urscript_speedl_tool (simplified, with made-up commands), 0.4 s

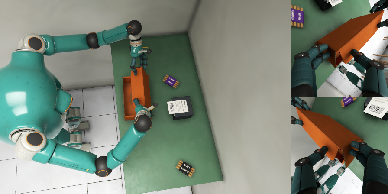R 42 1109 358, 2 81 58, 65 43 -62, 56, tips 0 -39 146, 12 37 147, -12 33 146. L 22 1111 570, 12 82 -56, -53 -42 -73, 54, tips 0 37 145, 12 -37 146, -12 -31 146. Base. Camera 2116, 5 94 35, 100 -5 0

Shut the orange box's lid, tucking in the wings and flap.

right: speedl(in_tool([0.015, -0.019, 0.024, 0.06, 0.13, -0.05]), a=5)
right: rq_move(140)
right: set_thumb([0.000, 0.000, 0.000])
right: set_index([0.000, 0.000, 0.000])
right: set_middle([0.000, 0.008, 0.001])
left: speedl(in_tool([0.015, 0.019, 0.021, -0.06, 0.11, 0.05]), a=5)
left: rq_move(146)
left: set_thumb([0.000, 0.000, 0.000])
left: set_index([0.000, 0.000, 0.000])
left: set_middle([0.000, -0.010, 0.003])
set_base([0.000, 0.000, 0.000])
